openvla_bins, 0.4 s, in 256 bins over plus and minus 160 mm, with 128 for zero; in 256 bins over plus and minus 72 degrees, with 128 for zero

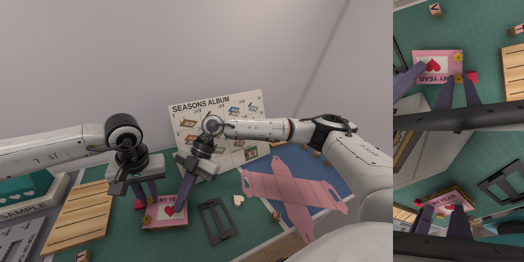R -53 224 401, -39 92 1, 81 34 -48, 0. L -145 212 422, 0 81 58, -97 13 -18, 23. Base. Head -26 36. Camera 1263, 0 -81 -58

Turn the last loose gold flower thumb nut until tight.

128 128 128 128 128 128 1 128 127 128 128 188 171 68 128 128 128 128 128
